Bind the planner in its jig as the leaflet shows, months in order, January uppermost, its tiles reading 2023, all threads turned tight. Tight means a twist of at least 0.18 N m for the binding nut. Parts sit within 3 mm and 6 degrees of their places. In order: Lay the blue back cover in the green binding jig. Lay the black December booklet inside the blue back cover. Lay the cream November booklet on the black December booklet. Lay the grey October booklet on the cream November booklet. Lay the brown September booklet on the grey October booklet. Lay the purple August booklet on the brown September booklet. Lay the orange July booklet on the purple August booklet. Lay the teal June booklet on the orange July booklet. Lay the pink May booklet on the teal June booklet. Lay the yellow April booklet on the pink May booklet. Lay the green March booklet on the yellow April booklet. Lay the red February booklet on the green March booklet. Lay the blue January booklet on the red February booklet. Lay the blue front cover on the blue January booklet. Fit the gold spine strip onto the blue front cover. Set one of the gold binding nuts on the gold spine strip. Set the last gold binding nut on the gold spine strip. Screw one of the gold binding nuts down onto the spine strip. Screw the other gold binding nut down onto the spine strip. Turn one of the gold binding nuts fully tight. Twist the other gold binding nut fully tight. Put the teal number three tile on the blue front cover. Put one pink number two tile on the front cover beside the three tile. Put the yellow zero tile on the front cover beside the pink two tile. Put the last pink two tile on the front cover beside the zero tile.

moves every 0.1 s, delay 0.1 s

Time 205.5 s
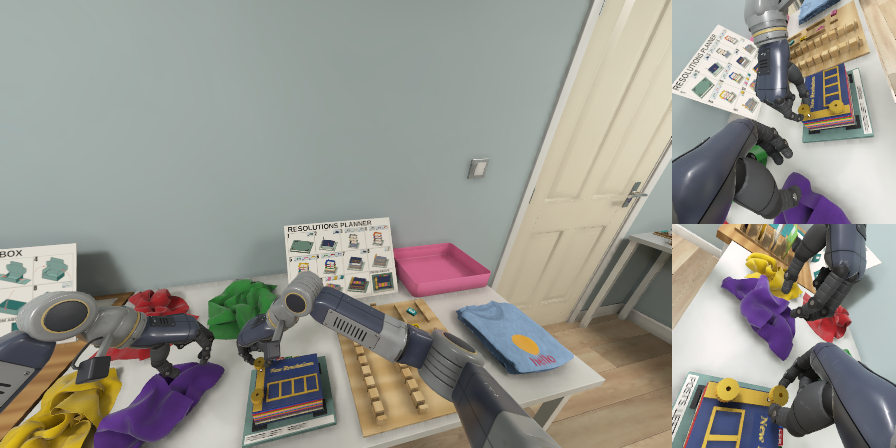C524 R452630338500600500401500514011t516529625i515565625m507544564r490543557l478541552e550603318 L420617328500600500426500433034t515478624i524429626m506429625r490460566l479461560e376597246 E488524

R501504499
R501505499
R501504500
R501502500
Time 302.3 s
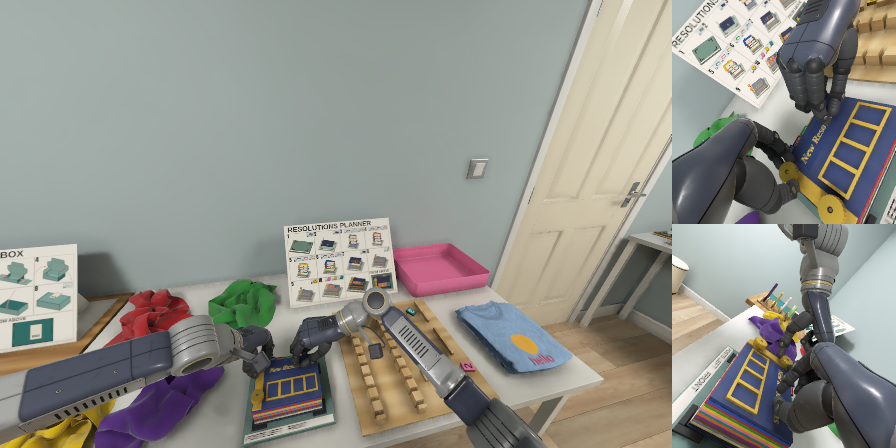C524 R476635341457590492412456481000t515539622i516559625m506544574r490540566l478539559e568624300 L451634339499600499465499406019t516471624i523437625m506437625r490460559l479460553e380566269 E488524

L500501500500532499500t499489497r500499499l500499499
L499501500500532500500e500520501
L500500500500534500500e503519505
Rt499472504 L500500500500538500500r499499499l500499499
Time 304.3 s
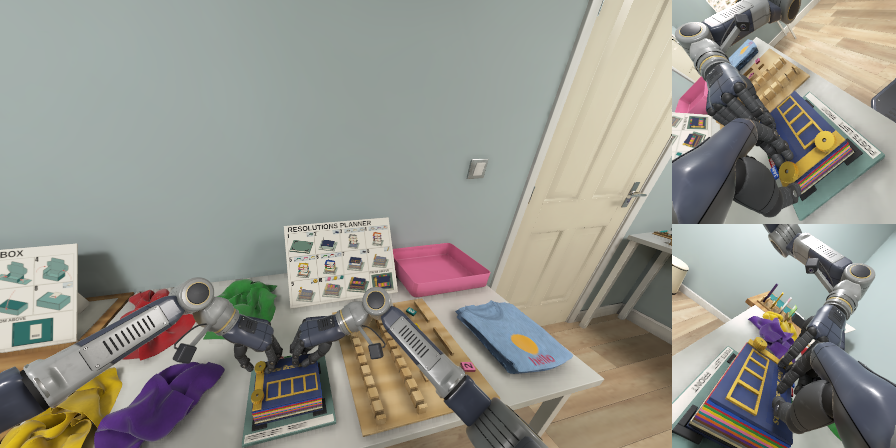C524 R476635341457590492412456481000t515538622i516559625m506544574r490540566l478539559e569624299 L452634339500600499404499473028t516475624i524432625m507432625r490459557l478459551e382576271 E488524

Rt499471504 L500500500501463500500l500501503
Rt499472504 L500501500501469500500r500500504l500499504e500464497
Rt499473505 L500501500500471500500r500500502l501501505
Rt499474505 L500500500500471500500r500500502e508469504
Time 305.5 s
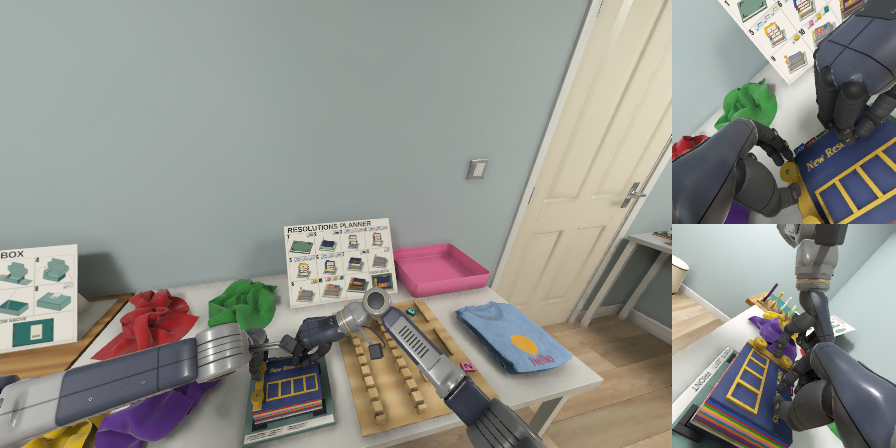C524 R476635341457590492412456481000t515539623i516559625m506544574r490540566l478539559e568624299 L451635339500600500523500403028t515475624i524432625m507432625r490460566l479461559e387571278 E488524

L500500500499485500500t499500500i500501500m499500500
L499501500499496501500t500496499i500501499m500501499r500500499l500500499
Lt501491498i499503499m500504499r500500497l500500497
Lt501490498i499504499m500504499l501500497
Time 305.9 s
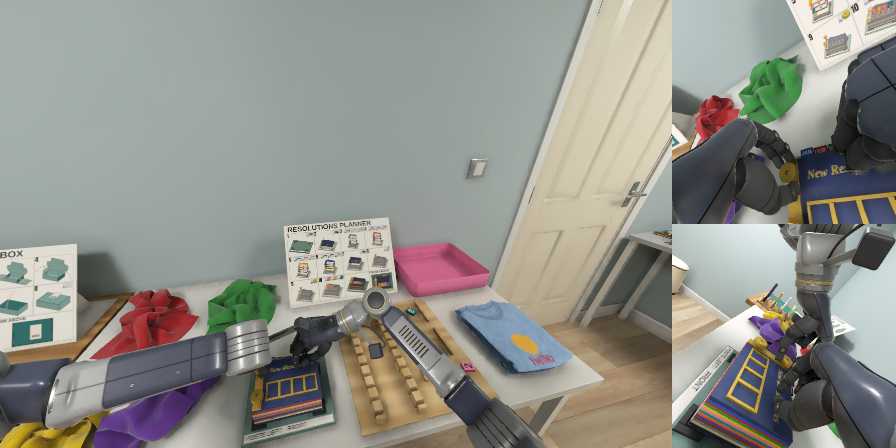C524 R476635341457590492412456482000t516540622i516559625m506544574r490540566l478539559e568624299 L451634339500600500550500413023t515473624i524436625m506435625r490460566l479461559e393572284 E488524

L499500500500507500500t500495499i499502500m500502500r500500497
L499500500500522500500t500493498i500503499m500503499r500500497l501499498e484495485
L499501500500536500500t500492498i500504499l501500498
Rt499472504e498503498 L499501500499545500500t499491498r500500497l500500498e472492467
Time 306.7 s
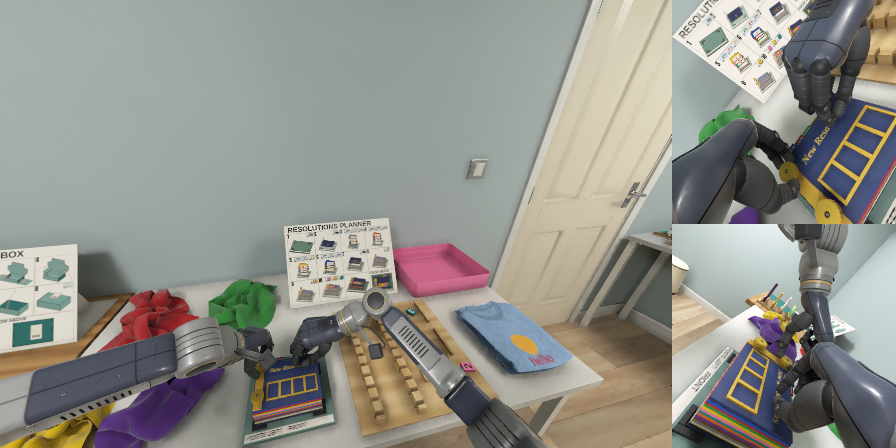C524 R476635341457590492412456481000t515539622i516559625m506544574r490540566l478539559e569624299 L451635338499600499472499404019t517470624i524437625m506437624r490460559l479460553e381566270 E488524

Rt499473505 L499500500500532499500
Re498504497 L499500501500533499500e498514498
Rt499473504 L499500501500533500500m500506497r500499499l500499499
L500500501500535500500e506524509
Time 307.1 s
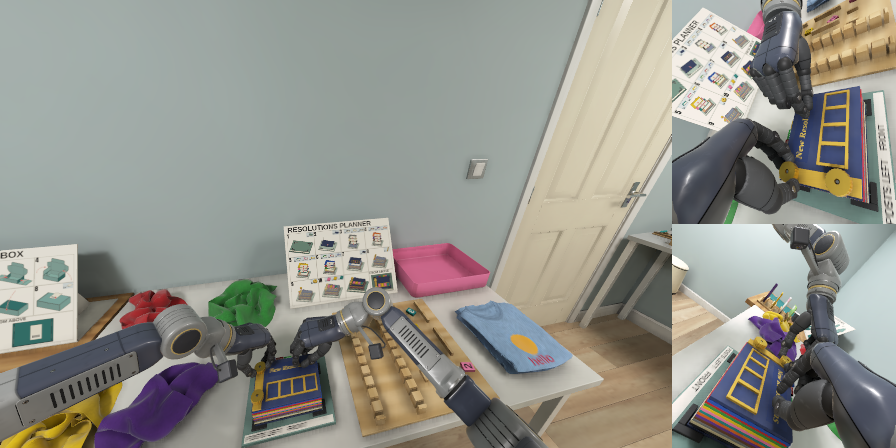C524 R476635341457590492412456481000t515540623i516559625m506544574r490540566l478539559e568624299 L451634339499600500430499429019t516470624i524437626m506437625r490460557l479459552e379569267 E488524

L500500500500540499500
L500500500500544499500i499507498m499505498r499498499e517520522
L500500500499549500500
L500500500499553500500e534504538
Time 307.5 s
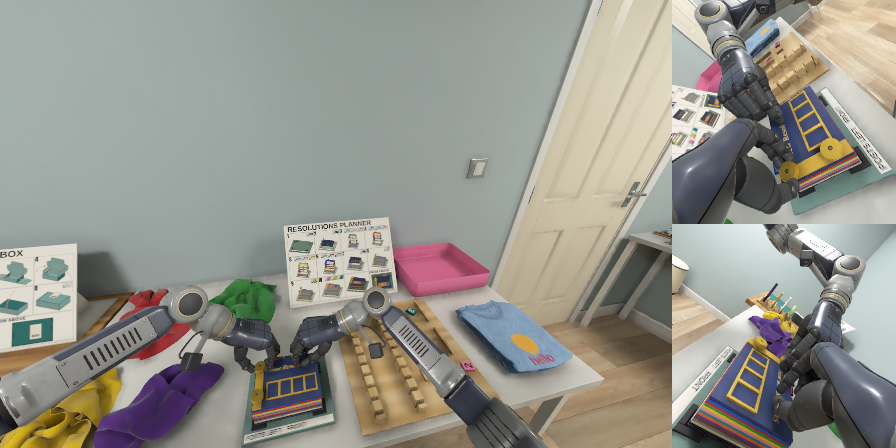C524 R476635341457590492412456482000t516540622i516559625m506544574r490540566l478539559e569624299 L451634339499600500402500479018t516470624i524437626m506437625r490458556l478458551e383579273 E488524

L500501500499555500500
L500500500500554500500e544493538
L500500500499547500500
L500500500499538500500
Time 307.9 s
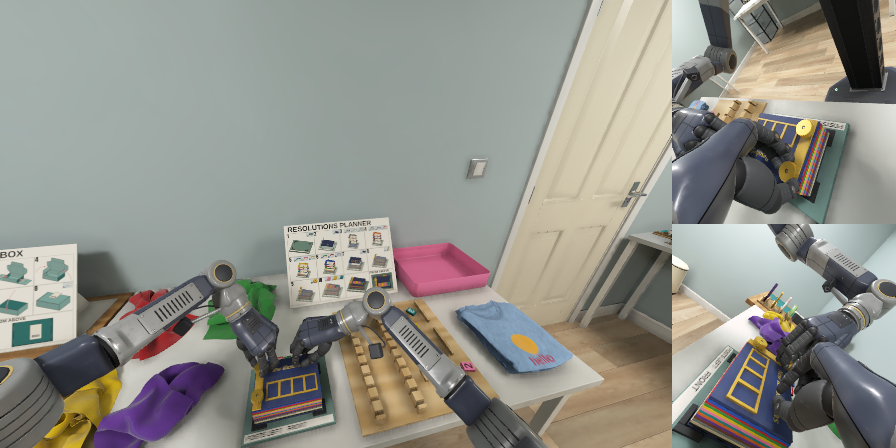C524 R476635341457590492412456481000t516540622i516559625m506544574r490540566l478539559e568624299 L451634339500600501418499557018t516470624i524437626m505437625r490457556l478458551e399579289 E488524

L500500500500522500500
L500500499500508500500
hold
hold
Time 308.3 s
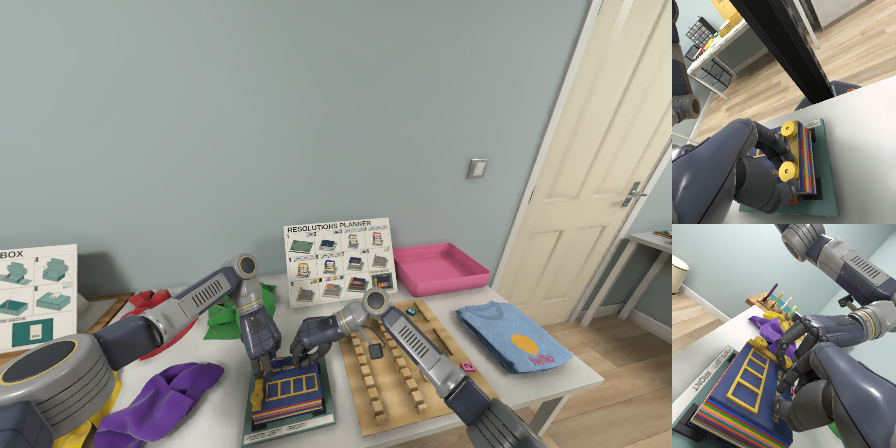C524 R476635341457590492412456481000t516540622i516559625m506544574r490540566l478539559e568624299 L451634339500600500443500582018t516470624i524437625m505437625r490457556l478458551e408578295 E488524

hold
Lt498490497
Rt499474505
L501499499
hold
L500500500500500500500
Rt499473504
hold
Rt499472504 Lt499494499i499503499m500502499
L500499499t500499500i500500501m500501500
Rt498472504 Lt500502500i500498500m500498500
Lt500502500i500497500m500497500
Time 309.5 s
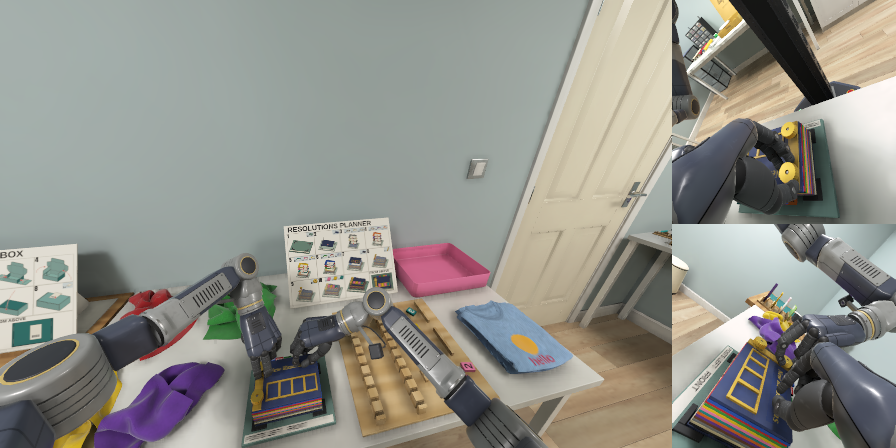C524 R476635341457590492412456481000t516540622i516559625m506544574r490540566l478539559e568624299 L451634338500600500443500582020t516472624i524437626m505438625r490457556l478458551e408578295 E488524

L500500500t500503500i500496500m500496500
Li500497500
Lm500498500
Li500497500m500498500r500501502l500501501
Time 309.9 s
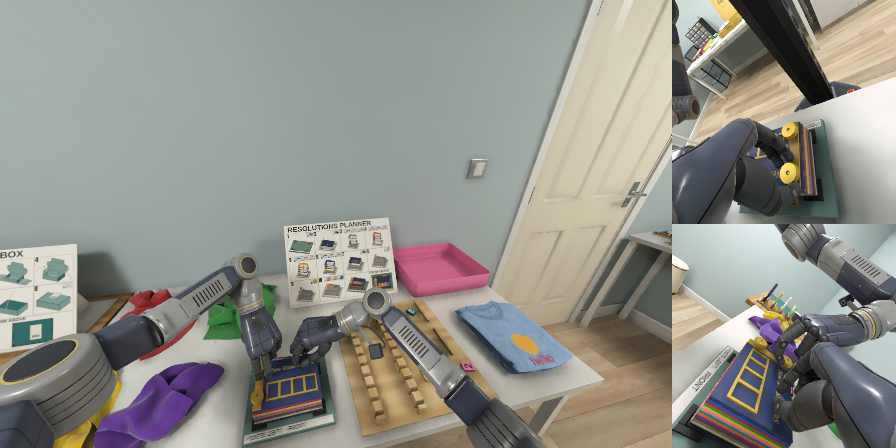C524 R476635341457590492412456481000t515539622i516559625m506544574r490540566l478539559e568624299 L452634338500600500443500582027t516475624i524433626m505433625r490457556l478458551e408578295 E488524

Lt499500500r500502506l501502505
Li500498500m501498501r500501505l500501504
Lr500501503l500501503
Lr500502503l501502503
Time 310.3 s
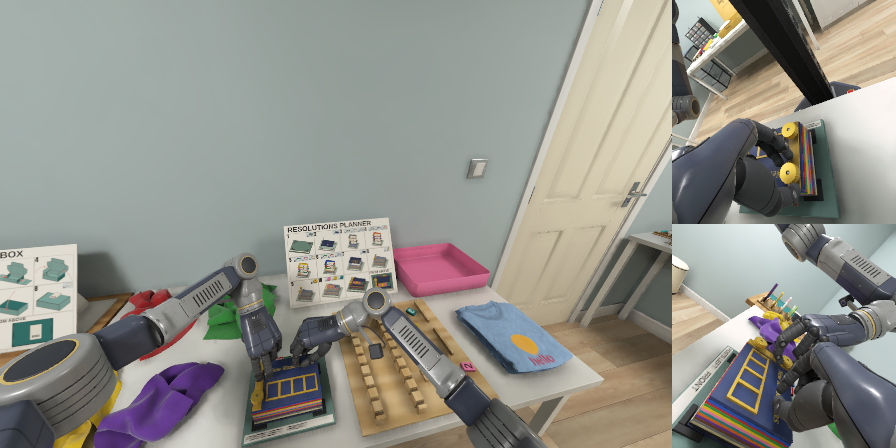C524 R476635341457590492412456481000t515539622i516559625m506544574r490540566l478539559e568624299 L452634338500600500443500582029t515475624i524431626m506431625r490459561l478460555e408578295 E488524

L500501500500488500500r500502504l501502503e490500494
L500502501500467500500
L499501501500453500500e460507472
Rt499473505 L499500500500448500500r500499501l500499501
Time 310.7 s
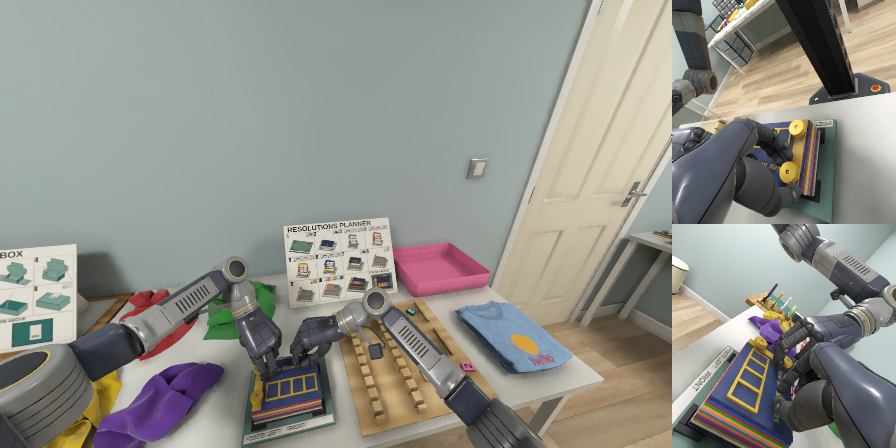C524 R476635341457590492412456481000t515540622i516559625m506544574r490540566l478539559e568624299 L452635338499600500420499560030t515475624i524431626m506431626r490461564l479462558e403579291 E488524

L499500500500447500500r500499501e460504463
L499499500501447499500r500499501e463498461
L499499500501450499500l500500501
L500500500501454499500r500500501e479481474
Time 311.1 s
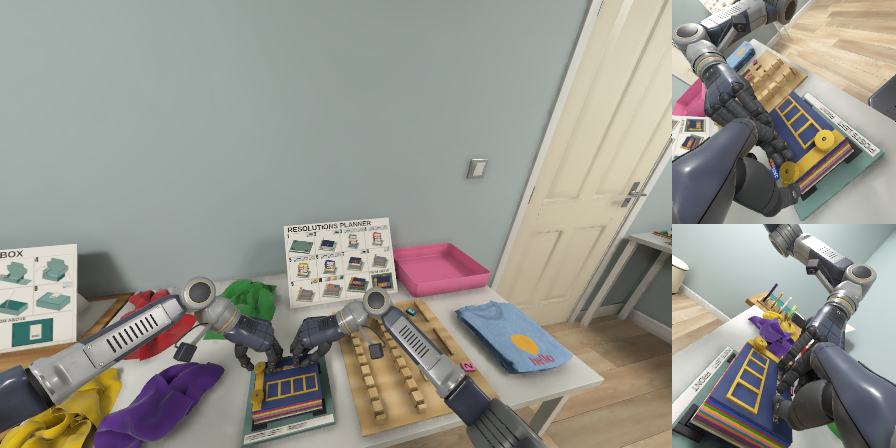C524 R476635341457590492412456482000t515540623i516559625m506544574r490540566l478539559e569624299 L451634339499600499401499484030t515475624i524431626m506431626r490460565l478461559e386580276 E488524

Rt499472504 L500500500501457500500e486465482
L499500499501463500500e494459490
L500500499500468499500
Rt499471504 L500501500500471499500
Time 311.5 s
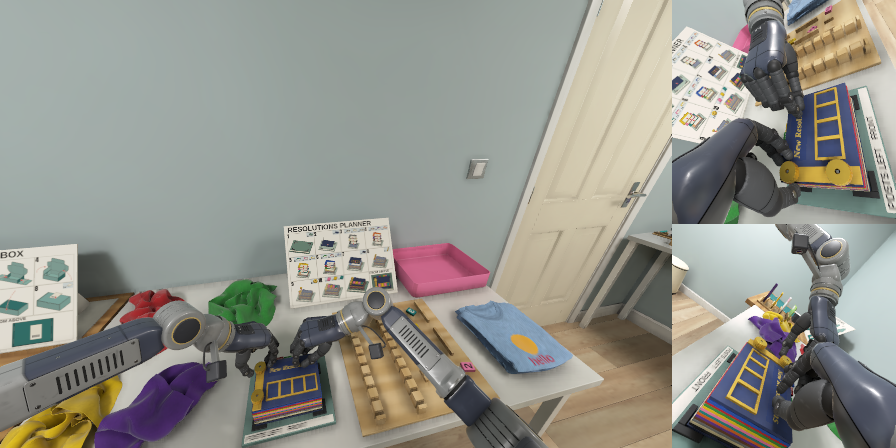C524 R476635341457590492412456482000t515540623i516559625m506544574r490540566l478539559e568623300 L451634339499600500428499431030t515475624i524431626m506431626r490460566l478461560e379566268 E488524

Rt498471504 L500500500500471500500e505484504
Rt498471504 L501500499500470500500e500511504
Rt498470504 L501500500500468499500e499530506
L499500501500465500500e503541511
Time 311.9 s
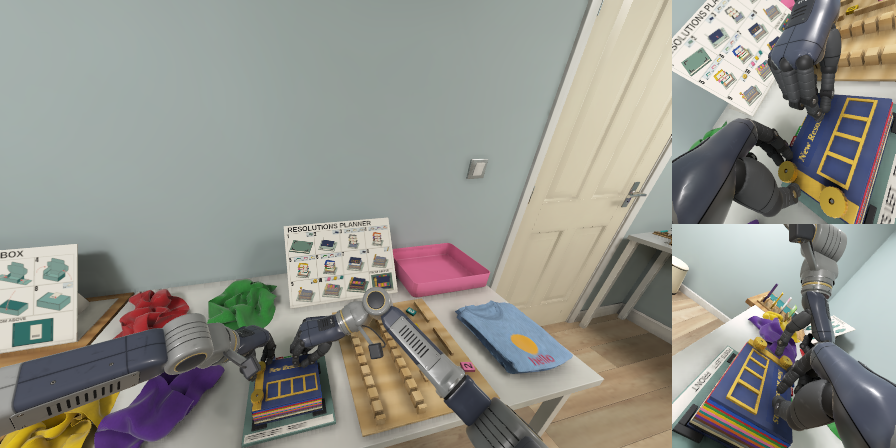C524 R476635341457590492412456481000t515539623i516559625m506544574r490540566l478539559e568624299 L451635338500600500465499406030t515475624i524431626m506431626r490460566l478461560e381561269 E488524

L499500501500457501500e513541520
L500500500500457500500t500494500i500506500m500506500
Rt498469503 L500500501501474500500t500490500
Lt500495500i500506500m500506500
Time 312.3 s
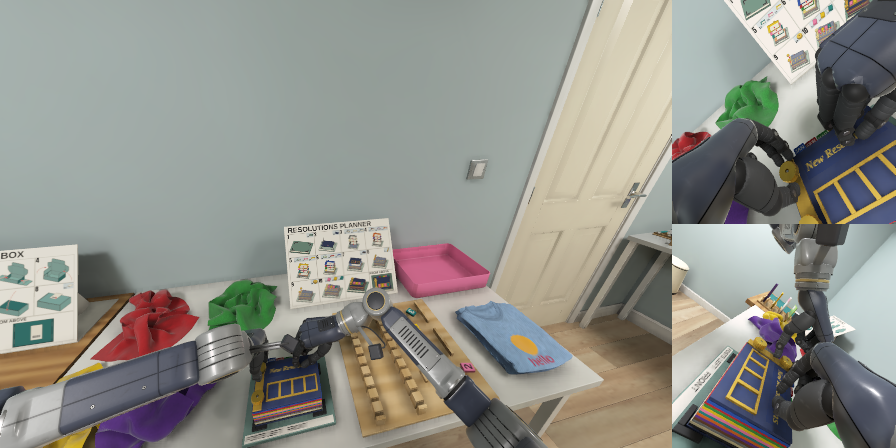C524 R476636341457590492412456481000t515539623i516559625m506544574r490540566l478539559e568624299 L452635338501600500522500402024t515473624i524433626m506433626r490460566l478461560e385576276 E488524

Lt500501500i500506500m500506500
L499501500499500501500t501493498i499504499m500504498r500500499
Rt498471504 Lt502482494i498508497m499508496r500500497l501499498
Lt503474490i498511495m499510494l501499497
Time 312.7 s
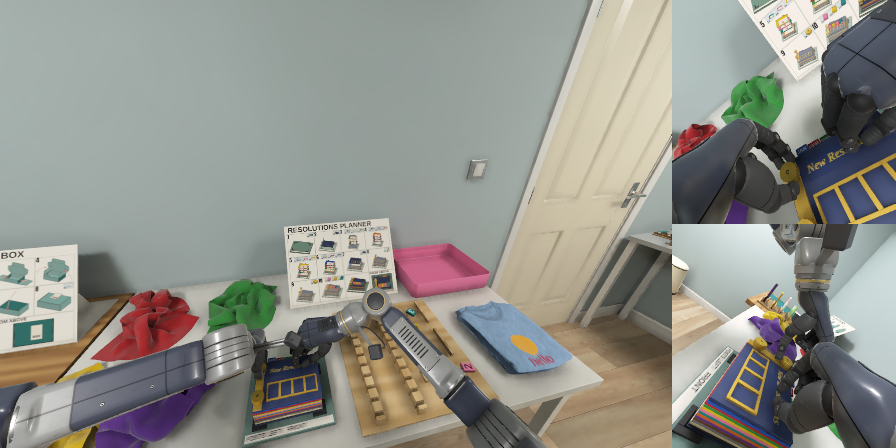C524 R476636341457590492412456481000t515538622i516559625m506544574r490540566l478539559e568624299 L451635339500600500525500403020t515472625i524437626m507437626r490460566l478461559e387577278 E488524

Rt499472505 Lt502479493i499509497m499508496r500500497
Rt499473505 Lt502482494r500500497l501499497
Lt502482494r500500497
L499500500500506500500t502483495m500508497r500500497l500500498
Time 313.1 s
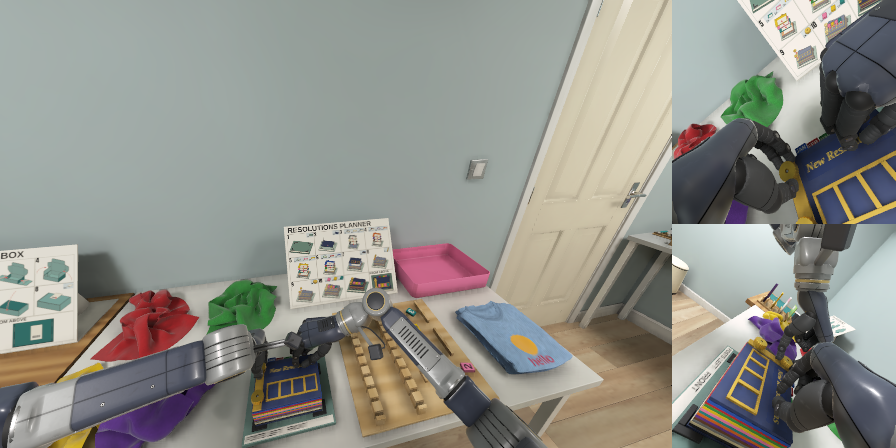C524 R476636341457590492412456481000t515539622i516559625m506544574r490540566l478539559e568624299 L451635338500600500525500403018t515470624i525437625m506437625r490460562l479460556e387577278 E488524

L499500500500525500500r500500497l500500498e485495482
L500500500500541500500i498509497l500500498e478488473
L500500500500542500500t500482494r500499497l500499498e483485477
L500500500499537499500t500479493i498511496m500509496l500499498
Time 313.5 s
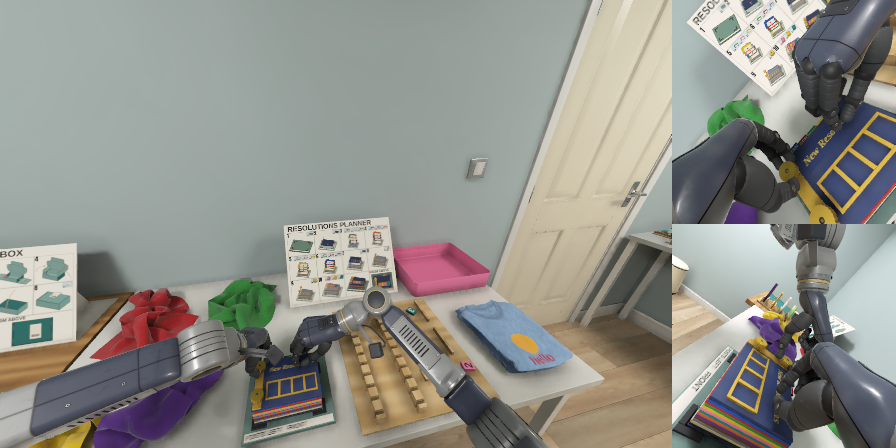C524 R476634341457590492412456482000t515539622i516559625m506544574r490540566l478539559e569623300 L451634338499600500483500401017t517469624i524437625m506438625r490460559l479460553e382573272 E488524

L500500500500535499500t500476491i497513496m500510496
L500500500500534499500r500499499l500499499
L500500501500534500500t499478492i498512496l500499499
L500500501500535500500t498480493m500509496r500499499e503515504
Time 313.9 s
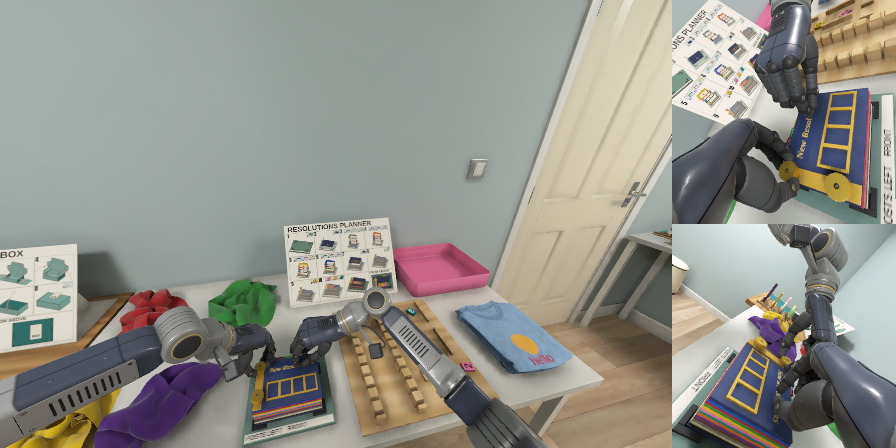C524 R476635341457590492412456482000t515539623i516559625m506544574r490540566l478539559e569624299 L451634338499600499436499423017t517469624i523436626m506438625r490459557l478459551e378572266 E488524

L501500500500537500500t498479493r500499499e506516508
L501500500500541500500t498476491i498513495m500510496r499498499
L501500500500545499500t498480493i498511497m500508497e518515523
L501500500500549500500
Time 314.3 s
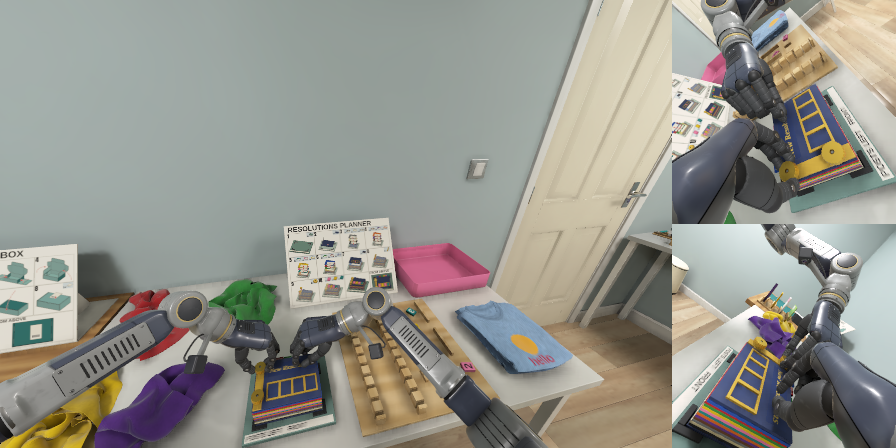C524 R476635341457590492412456481000t516539623i516559625m506544574r490540566l478539559e569624299 L451635339499600500404499472017t516469624i524437625m506438625r490457556l478458551e381580270 E488524

L501500500500553500500t499477492i498512496m500510496
L501500500500555500500t499476491e541497541
L502500500500550500500
L501500500500530501500i497512496
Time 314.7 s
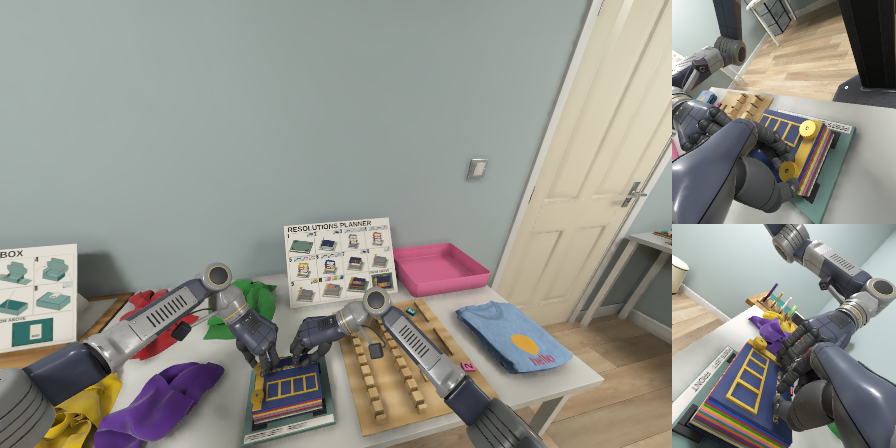C524 R476635341457590492412456482000t516539623i516559625m506544574r490540566l478539559e569624299 L451634339500600500412500548017t516469624i525437625m505438625r489457556l478458551e395582285 E488524

Rt498472504 L501500499
hold
hold
Lt498483494i499509497m500506497
Lt499495498i500503499m500502499
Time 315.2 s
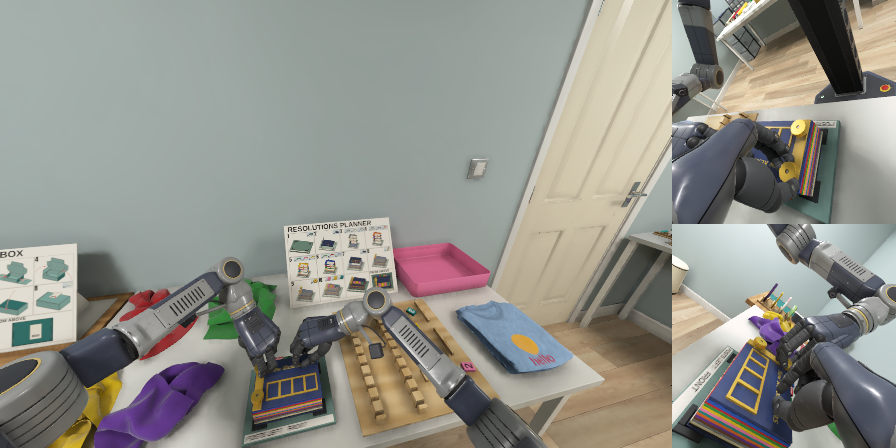C524 R476635341457590492412456482000t516539623i516559625m506544574r490540566l478539559e569624299 L452634338500600500421500562017t516470624i523437625m505438625r489457556l478458551e401581290 E488524

Lt500501500i500499500m500499500
Lt500502500i500497500m500497500
Lt500502500i500496500m500496500
Lt500503500i500495500m500495500
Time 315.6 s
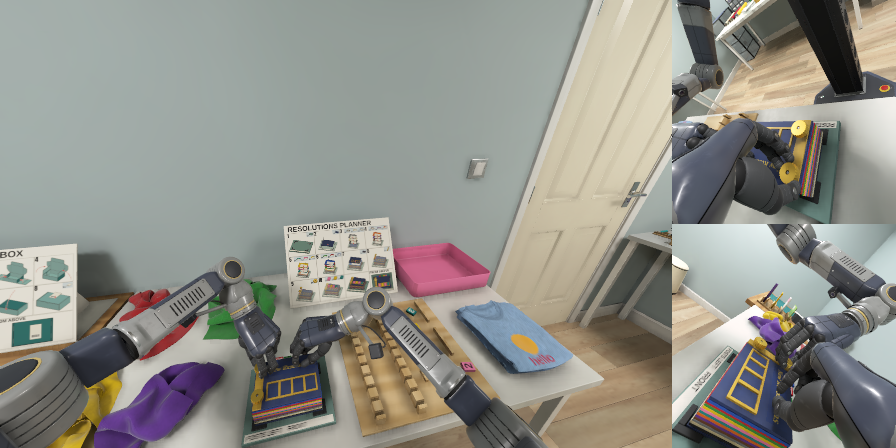C524 R476635341457590492412456481000t515539623i516559625m506544574r490540566l478539559e569624299 L452634338500600500422500562022t516473624i524436625m505437625r489457556l478458551e401581290 E488524

Rt498471504 Lt499503500m500495500r500501502l500501501
Lm501496500r500502506l501502505
Lt499501500r500502504l501503505
Lr500502506l501502506
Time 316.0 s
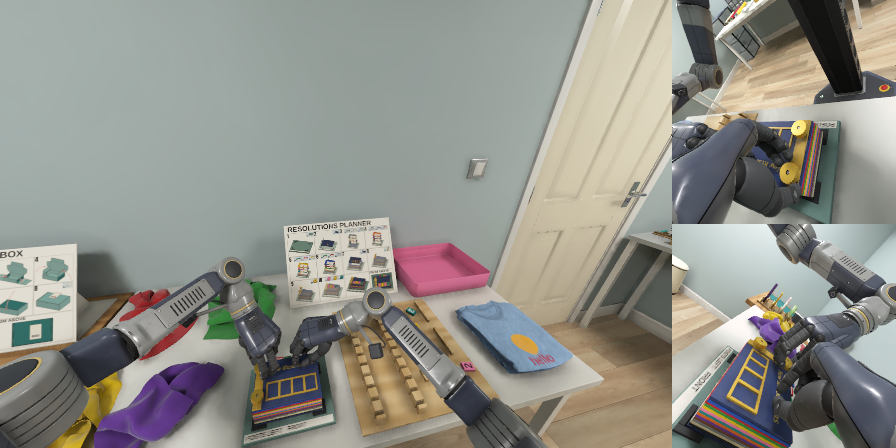C524 R476635341457590492412456481000t515539623i516559625m506544574r490540566l478539559e568624299 L452634338500600500422500562030t516476624i524431625m506431625r490458559l478460554e401581290 E488524

L499500500500495500500r500501505l500500503e496497498
L499500500500477500500l500499503e481502486
L499500500500460500500l501500502e467505472
L499500500500452499500r500500502l501500501
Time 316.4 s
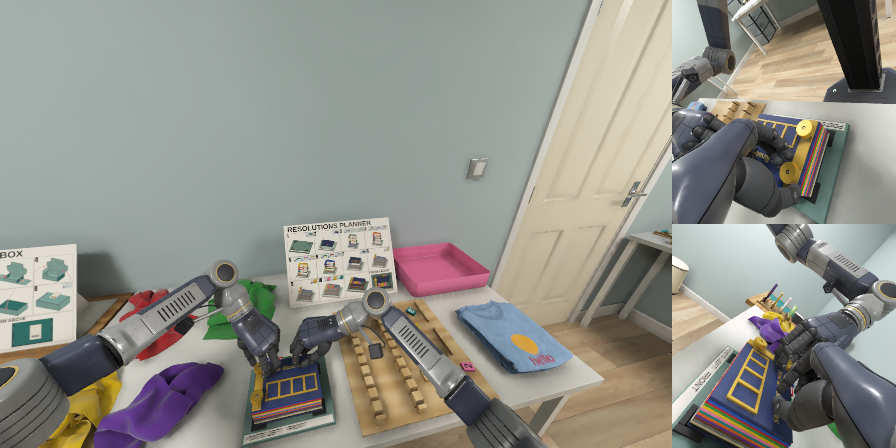C524 R476635341457590492412456481000t515539623i516559625m506544574r490540566l478539559e568624299 L451635338499600500409499542030t515476624i524431625m506431625r490460565l478460558e397581287 E488524

L499500500501451499500e466501464
L499500500501451500500l500500501
L499500500500452500500e477485472
L500499500501458499500e483473479
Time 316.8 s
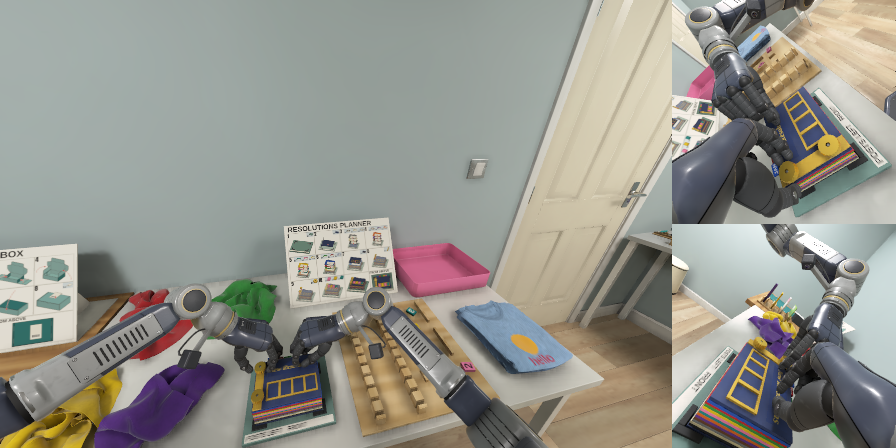C524 R476635341457590492412456481000t515539623i516559625m506544574r490540566l478539559e569624299 L451635339499600500405499470030t515476624i524431625m506431625r490460566l479461559e383581273 E488524

L500499500501463499500
Rt499471504 L500500500500466499500e498464496
L500500500500468499500e502467500
L501501499500469500500e503489503
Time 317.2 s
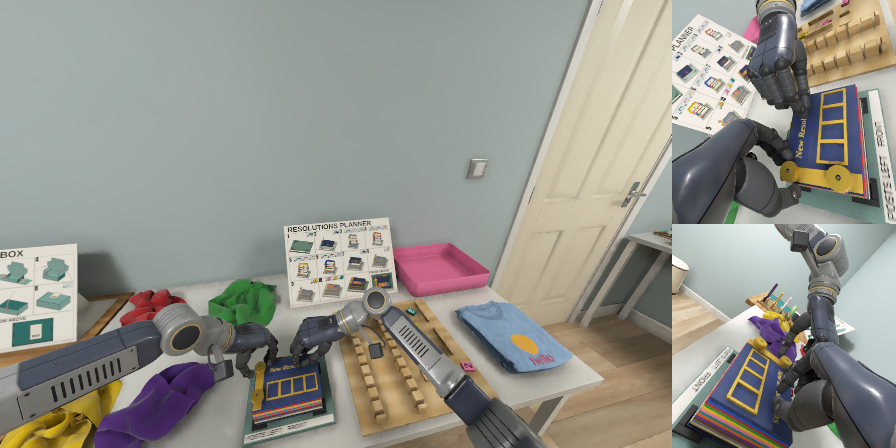C524 R476635341457590492412456481000t515539623i516559625m506544574r490540566l478539559e569624299 L451634339500600500435500424030t515476624i524431625m506431625r490460566l478461560e379567267 E488524

L501501499500471500500t500496500i500504500m500503500e500514503
L500499501500482500500t500489500i500510500m500511500
L499499501500493500500t500493499i500503500m500502500r500500499l500500499
Lt499500500i500501500m500501500
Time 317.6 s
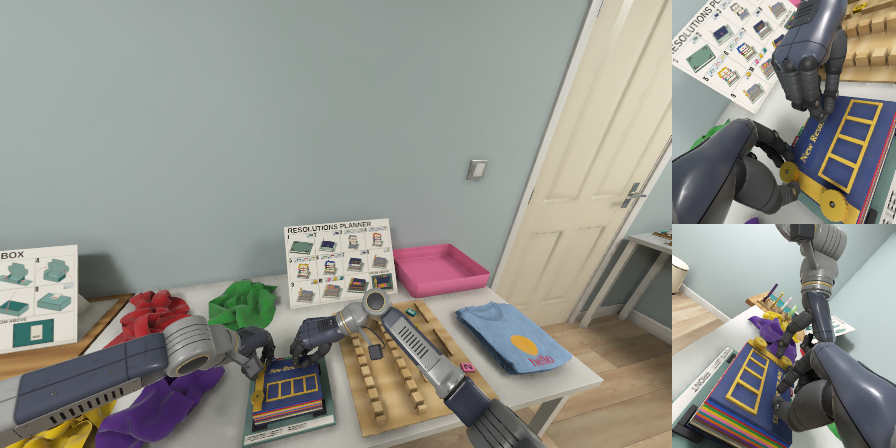C524 R476636341457590492412456481000t515539623i516559625m506544574r490540566l478539559e568624299 L451635339500600500464500407021t515472625i524436626m506436625r490460566l478461560e380568268 E488524

Lt500493498i499505499m500503499
Lt501484495i499510497m500509497r500500497l501500498
Lt503475491i498514495m499512495l501499497
Lt503475491i498514495m499512495r500500497
Rt499472504 Lr500500497l501499498
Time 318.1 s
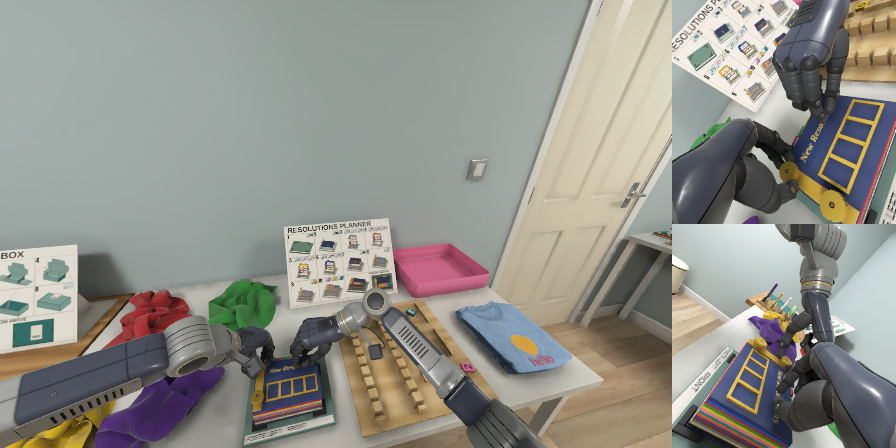C524 R476636341457590492412456481000t515539623i516559625m506544574r490540566l478539559e568624299 L451635338500600500465500406018t515470624i524437625m506437625r490460563l479460557e380568268 E488524

Lr500500497l500500498
L500500500500503500500l500500498
L500501500500514500500r500499497l500500498e500496498
L500501500500525500500
L499500501500531500500t503476491r500499497l500499498
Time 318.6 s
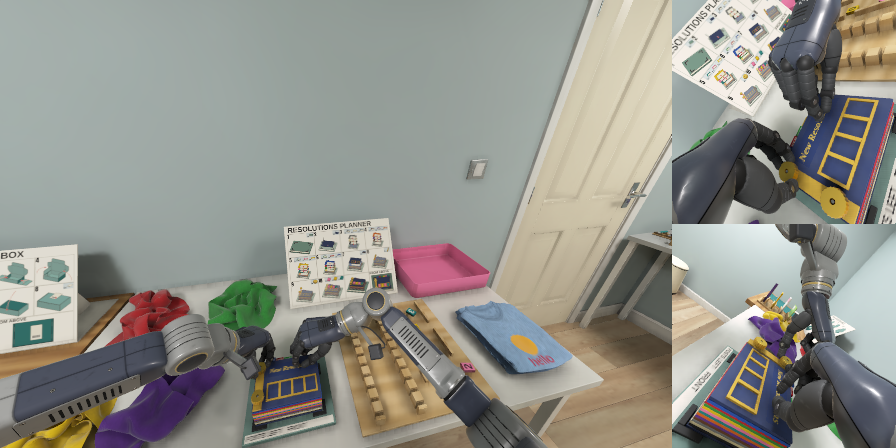C524 R476635341457590492412456481000t515539622i516559625m506544574r490540566l478539559e569624300 L451635338500600500456500410017t515469624i524438625m506437624r490460560l478460554e379566268 E488524

L500500501500533500500
L501500500500535500500e504541504
Rt498472504 L501500500500537500500t497476491i497514495m500508496r500499498l500499498e511551509
L501500500500543500500
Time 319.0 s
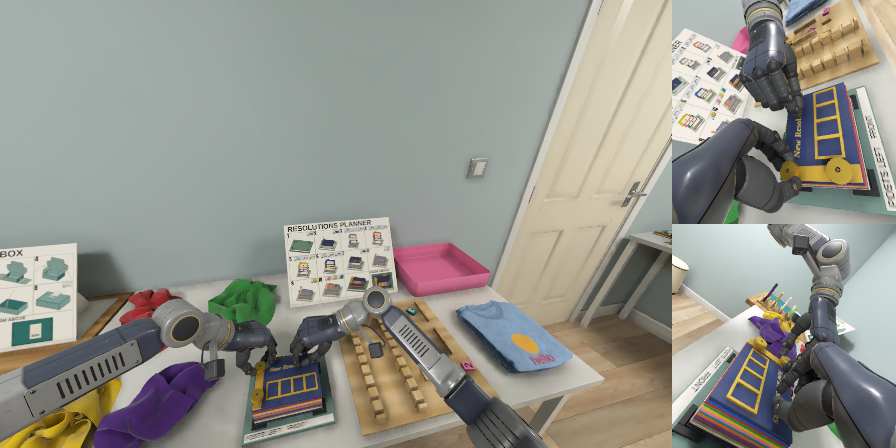C524 R476635341457590492412456481000t516539623i516559625m506544574r490540566l478539559e569624300 L451634339499600500419499442016t520469624i524437625m505439624r490459557l478459552e379576267 E488524

Rt498473504 L501500500500550500500
L501500500500540500500t495476491m501507497r500499500
L501500499500518500500
L501500499500504500500
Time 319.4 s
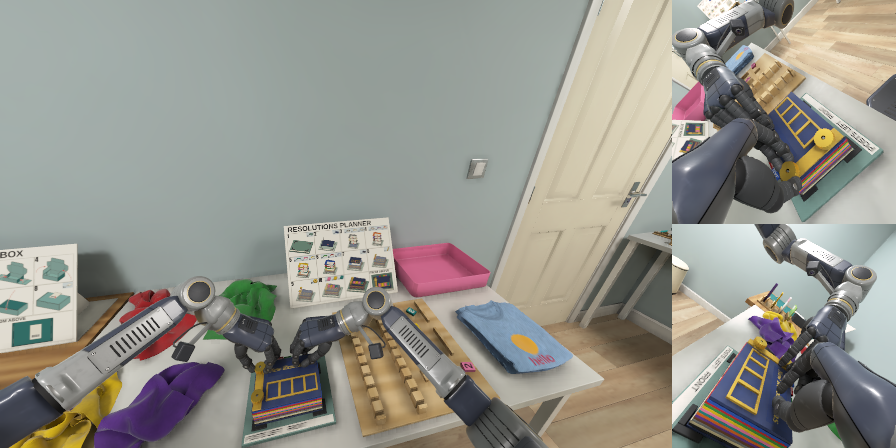C524 R476635341457590492412456482000t516539622i516559625m506544574r490540566l478539559e569624299 L451634339500600500400500501016t520469624i523437625m505439624r490458556l478458551e388587276 E488524

hold
Lt497478492i499513496
Rt499474504 Lt497489497i499506499m500504499
Lt501500500i500499500m499500500
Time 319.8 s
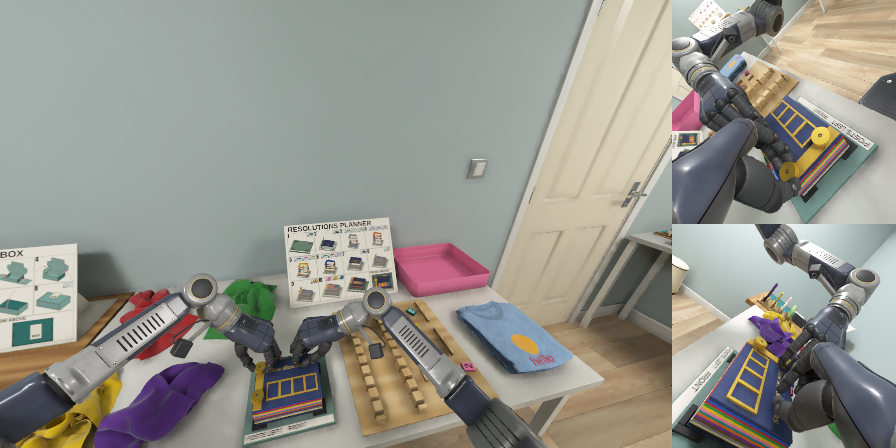C524 R476635341457590492412456481000t516539622i516559625m506544574r490540566l478539559e569624299 L452634339500600500400500505017t518470624i523437625m506438624r490457556l478458551e388587277 E488524

L500500500t500501500i499498500m500498500
L500500500t500502500i500497500m500497500
Lt499503500i500496500m501496500
Rt499474505 Lm500496500
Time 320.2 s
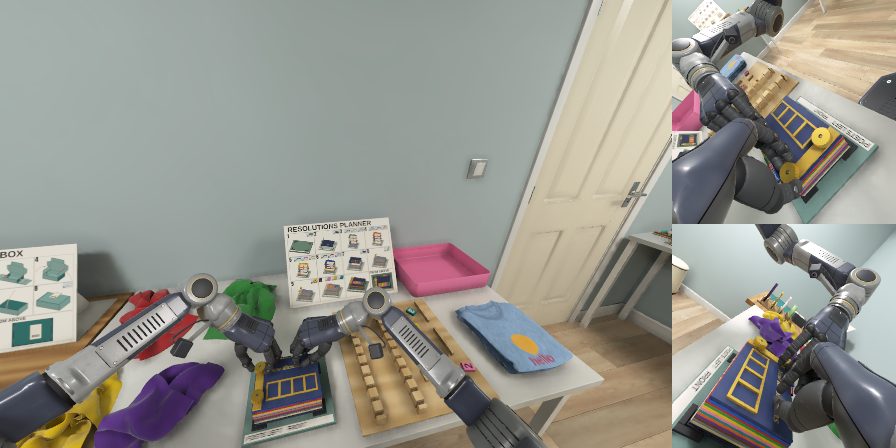C524 R476635341457590492412456481000t516540622i516559625m506544574r490540566l478539559e569624299 L452634338500600500400500505022t519472624i523435625m506436624r490457556l478458551e388587277 E488524

Lt500502500
Rt499475505 Lt499502500i500499500r500501502l500501502
Lt498501500i500499500m500499501r500503504l500501503
Lt497501500m500499501r500502506l501502506
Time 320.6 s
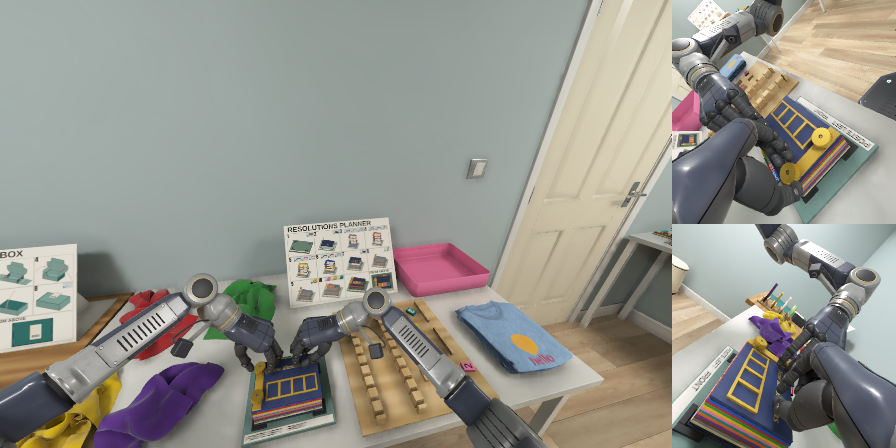C524 R476635341457590492412456482000t516540622i516559625m506544574r490540566l478539559e568624299 L452634339500600500400500505028t518475624i523432625m506433624r490458556l478458551e388587277 E488524

Lm500499501r500501504l501501503
hold
Rt499474504 L499501500500486500500m500499500r500500502l501501503
L499501500500463501500l501502503e480499475
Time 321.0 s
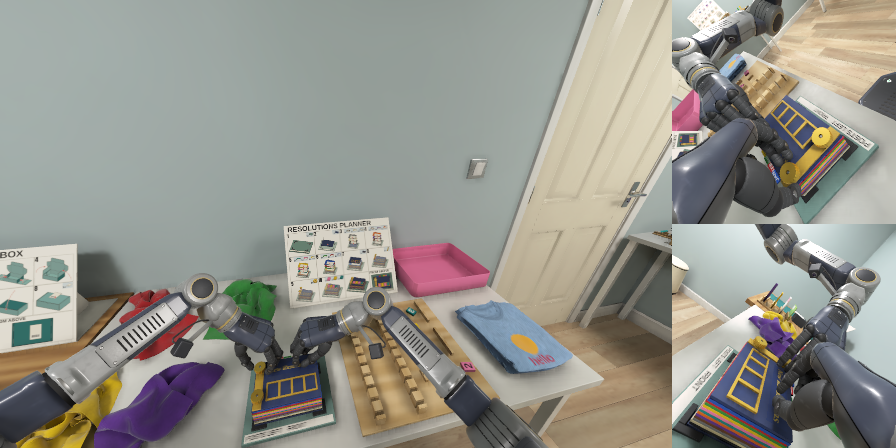C524 R476635341457590492412456482000t516540622i516559625m506544574r490540566l478539559e568624299 L452634339500600500400500505029t516476624i523431625m506431626r490460562l478460555e388587277 E488524

Rt498473505 L499500499500453500500r500500502
Rt498473505 L500499499501455499500r500500502l500500502e482488477
L500500499501459499500r500500502e488489484
L500500499500460500500e495505490
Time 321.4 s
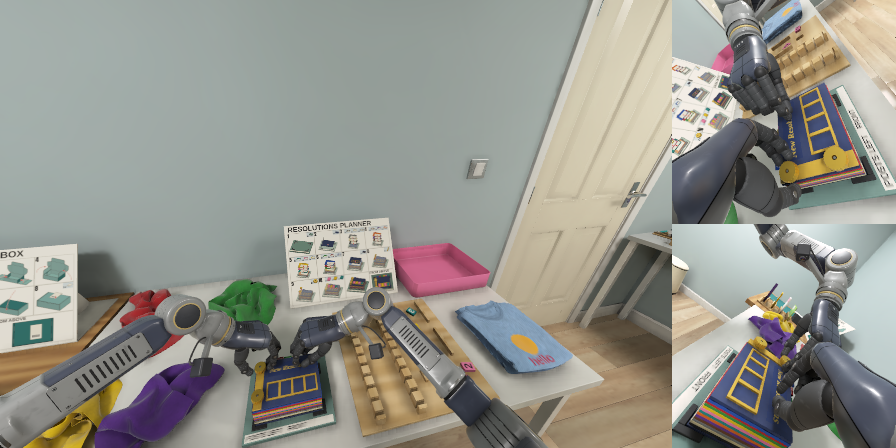C524 R476635341457590492412456481000t515540623i516559625m506544574r490540566l478539559e569624299 L451635339499600500415499447030t516476624i523431625m506431625r490460564l479462559e380584267 E488524

Rt499473504 L501500500500459500500e504526496
L500500501500464499500t499494500i500505500m500506500e510534500
L499499501500479500500t499489500m500510500
Rt499472504 Lt500495500i500505500m500505500
